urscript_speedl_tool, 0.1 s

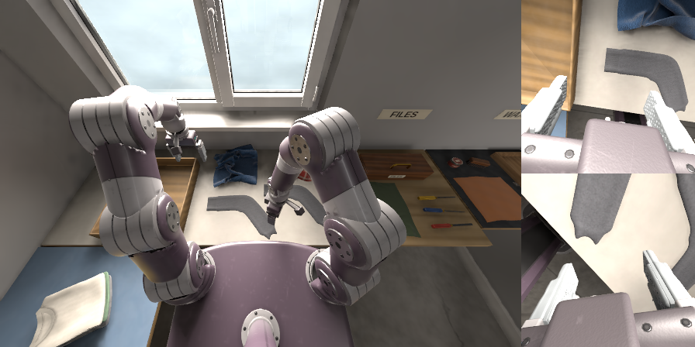R 63 686 282, 1 100 -1, 42 0 91, 80. L -280 538 456, 0 100 0, 100 0 0, 94. Base. Head 0 55. Camera 1646, 0 82 57, 100 0 0

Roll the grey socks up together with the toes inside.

speedl(in_tool([0.050, -0.076, 0.193, 0.05, -0.02, -0.80]), a=5) # right
rq_move(38) # right
speedl(in_tool([0.000, 0.000, 0.000, 0.00, 0.00, 0.00]), a=5) # left
rq_move(0) # left
set_base([0.000, 0.000, 0.00])
set_head([0.00, 0.00])
